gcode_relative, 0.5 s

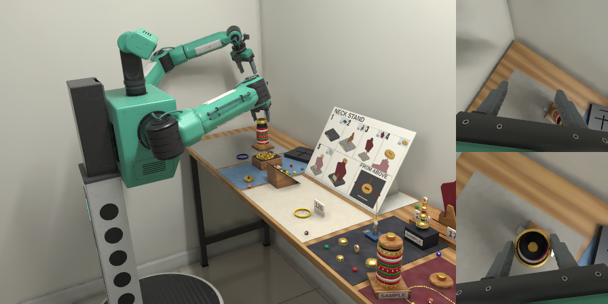R 686 253 151, 31 29 -91, 67 -74 0, 57. L 725 446 351, 39 16 -91, 39 -92 0, 75. Base. Camera -236 -1471 732, 36 86 -36, 91 -42 -7

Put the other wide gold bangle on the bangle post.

T1 G91 G1 X-0.2 Y-0.5 Z-21.3 A0.0 B0.0 C0.0 S75.1
